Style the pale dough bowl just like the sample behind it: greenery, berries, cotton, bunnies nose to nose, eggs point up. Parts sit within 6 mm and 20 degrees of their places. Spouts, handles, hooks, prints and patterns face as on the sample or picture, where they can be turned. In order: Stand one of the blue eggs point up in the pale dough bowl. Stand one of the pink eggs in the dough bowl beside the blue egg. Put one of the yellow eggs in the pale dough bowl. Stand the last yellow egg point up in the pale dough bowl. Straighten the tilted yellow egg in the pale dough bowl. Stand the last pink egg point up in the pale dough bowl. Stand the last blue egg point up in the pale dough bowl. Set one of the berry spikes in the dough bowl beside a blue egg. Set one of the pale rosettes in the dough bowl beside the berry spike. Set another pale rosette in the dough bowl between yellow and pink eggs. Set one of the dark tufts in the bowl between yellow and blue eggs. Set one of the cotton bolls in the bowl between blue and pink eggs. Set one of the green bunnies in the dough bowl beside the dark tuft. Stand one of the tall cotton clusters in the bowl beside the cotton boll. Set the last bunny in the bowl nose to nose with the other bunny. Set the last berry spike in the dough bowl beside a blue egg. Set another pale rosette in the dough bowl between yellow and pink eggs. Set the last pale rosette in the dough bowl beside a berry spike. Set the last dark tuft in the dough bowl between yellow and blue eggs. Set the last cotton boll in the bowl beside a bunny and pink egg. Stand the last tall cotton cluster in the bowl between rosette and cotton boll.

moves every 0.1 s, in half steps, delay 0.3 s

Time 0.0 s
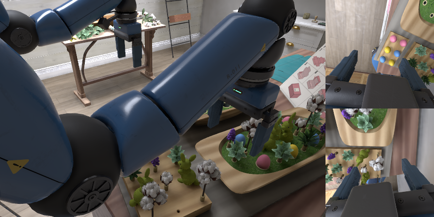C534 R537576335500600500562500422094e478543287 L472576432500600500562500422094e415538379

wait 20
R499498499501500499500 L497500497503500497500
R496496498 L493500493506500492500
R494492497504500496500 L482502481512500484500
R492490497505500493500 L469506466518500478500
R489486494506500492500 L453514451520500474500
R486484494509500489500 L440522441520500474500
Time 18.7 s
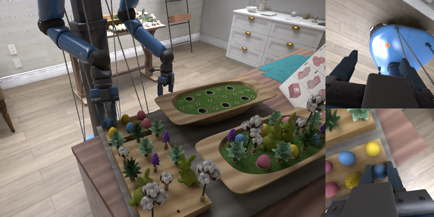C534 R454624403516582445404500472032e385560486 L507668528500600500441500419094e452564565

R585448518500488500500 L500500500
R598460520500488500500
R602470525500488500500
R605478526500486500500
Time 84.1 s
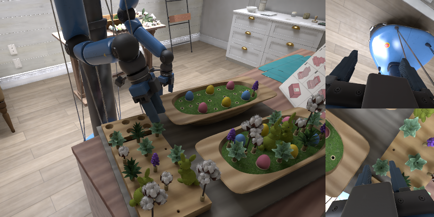C534 R498605390540591486468500405042e422571455 L507667528500600500441500419094e452564565

R499510503500500500497
R499522503500502500500
R501526502
R501522502500502500497
R500514500
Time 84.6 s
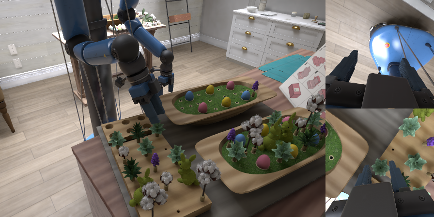C534 R498606390540591486468500405042e422571455 L507667528500600500441500419094e452564565

R500504500500500500497
hold
R500498500500500500497
hold
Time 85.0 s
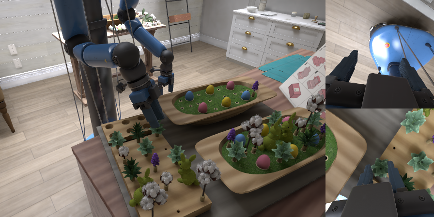C534 R498611390540591486467500406036e421571456 L507667528500600500441500419094e452564565

R500500500500500500497
hold
R500500500500500500497
hold
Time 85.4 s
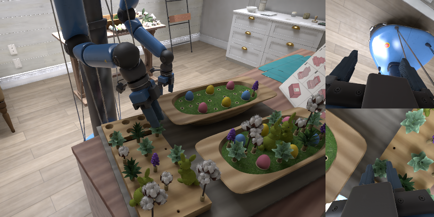C534 R498611390540591486467500406030e421571456 L507667528500600500441500419094e452564565

R500498500500500500497
hold
R500500500500500500497
hold
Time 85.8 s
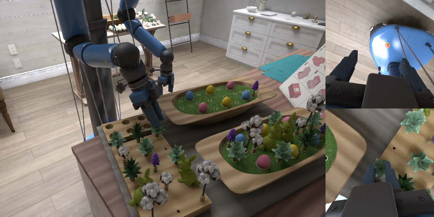C534 R498611390540591486467500406024e421571456 L507667528500600500441500419094e452564565

R500500500500500500497
hold
hold
hold
R500500500500500500497
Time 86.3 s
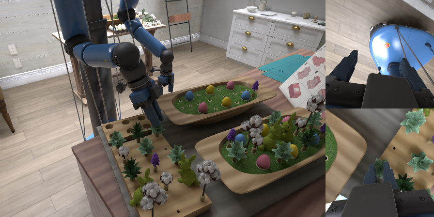C534 R498611390540591486467500406018e421571456 L507668528500600500441500419094e452564565

R500498500502502499500
R500488500
R500474500500500500500
R502456499
R504438503
R518424513
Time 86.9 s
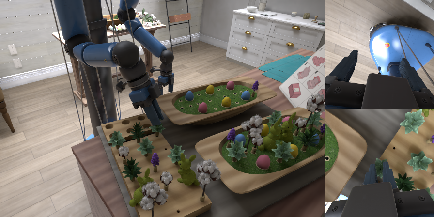C534 R498609390540591486466501406017e421571456 L507667528500600500441500419094e452564565

R534418523
R553426534500498500500
R566442543
R576458549500496500500
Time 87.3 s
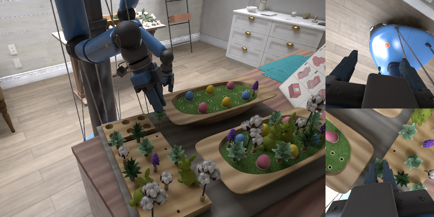C534 R501595392540591486466500406017e424571453 L507667528500600500441500419094e452564565

R581470554
R581480555502498499500
R584486556502496499500
R584494556
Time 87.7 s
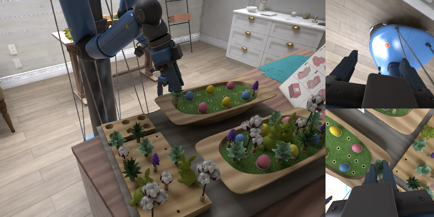C534 R516583402540591486468500405017e433570448 L507668528500600500441500419094e452564565

R584498556500498500500
R584502556500498500500
R584504556499496498500
R584504556
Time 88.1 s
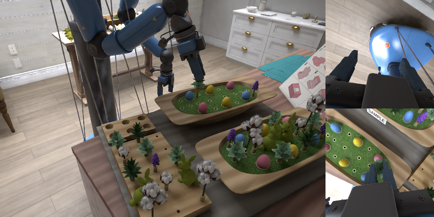C534 R535581414540591487470500405017e445567447 L507667528500600500441500419094e452564565

R584504556502498499500
R584506556502496499500
R584506556
R583506554
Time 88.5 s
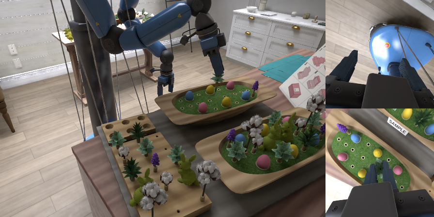C534 R554582427540591488471500404017e457563449 L507667528500600500441500419094e452564565

R583506554500496500500
R583508554
R583512554
R576520549501498497500
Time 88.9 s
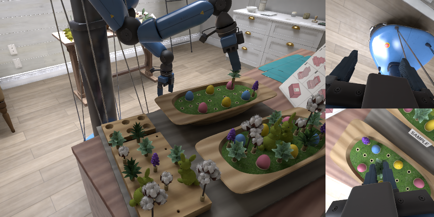C534 R572583439540591489473500404017e471555452 L507668528500600500441500419094e452564565

R564526542501496497500
R540528527
R519524511
R504516500
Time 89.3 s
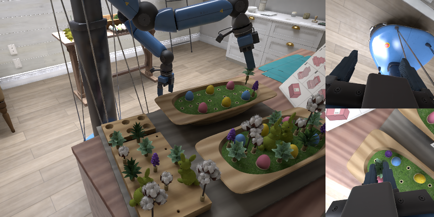C534 R590587451541591490475500403017e485544457 L507668528500600500441500419094e452564565

hold
hold
hold
R500506500
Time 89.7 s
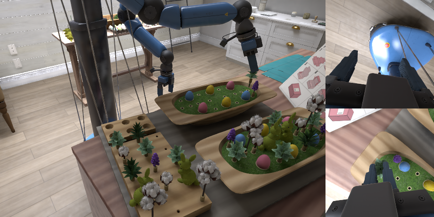C534 R594592454541591490476500403017e490538458 L507668528500600500441500419094e452564565

R500514500
R498520501
R497524499
R499526498
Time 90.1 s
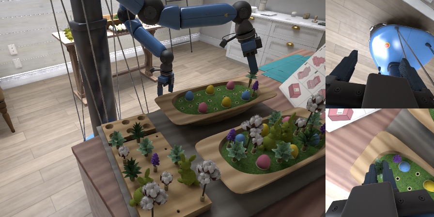C534 R594593454541591490476500403017e489538458 L507668528500600500441500419094e452564565

R500524500
R500518500
R500512500500500500524
R500506500
